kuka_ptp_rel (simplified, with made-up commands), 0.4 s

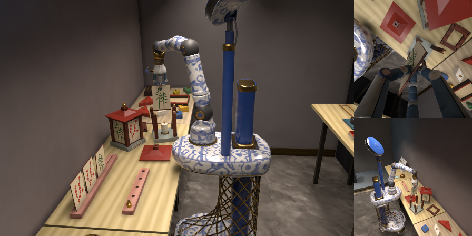R joints 14 8 -35 95 5 79 27, 338 -285 386, 0 1 -100, 22 -98 -1, 0, tips 0 -11 145, 4 3 145, -6 3 145. Torso joints 577. Base. Camera 6 1474 920, 12 -91 -39, -99 -12 -3

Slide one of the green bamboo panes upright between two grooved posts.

PTP_REL {A1 2.30, A2 1.50, A3 -0.88, A4 0.49, A5 1.15, A6 -1.54, A7 -4.74}
GRIP(36.9)
